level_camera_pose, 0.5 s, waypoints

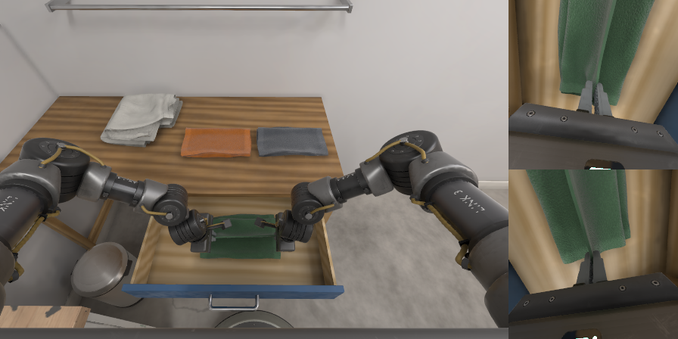R 80 762 306, -13 96 26, 1 -26 97, 3. L -142 758 302, 14 96 26, -1 26 -96, 6. Base. Head 0 52. Camera 1520, 0 79 61, 100 0 0
R520691327487596526501474597003 L464689326514596526499526404006 B500500500 E500500

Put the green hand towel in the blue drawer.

R520698318487594530501470595000 L464698316514594530499531405005
